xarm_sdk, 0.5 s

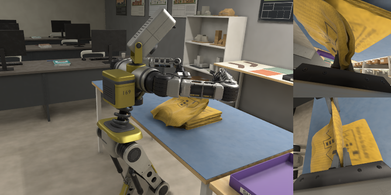R 476 -89 176, -6 69 -73, 99 -3 -12, 8. L 482 48 177, -11 -68 -73, 99 -4 -12, 8. Base. Camera -651 -1074 646, 55 77 -32, 82 -57 3
right.set_servo_cartesian([475.9, -89.2, 175.7, -170.9, -42.7, 81.8])
right.set_gripper_position(60)
left.set_servo_cartesian([482.0, 47.7, 176.5, -170.9, 42.7, 93.8])
left.set_gripper_position(65)
base.move(0.0, 0.0, 0.0)

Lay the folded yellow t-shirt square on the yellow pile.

right.set_servo_cartesian([504.4, -90.1, 148.8, -169.9, -42.4, 81.1])
right.set_gripper_position(42)
left.set_servo_cartesian([510.0, 46.5, 149.6, -169.8, 42.6, 94.6])
left.set_gripper_position(42)
base.move(-0.1, 0.0, 0.0)
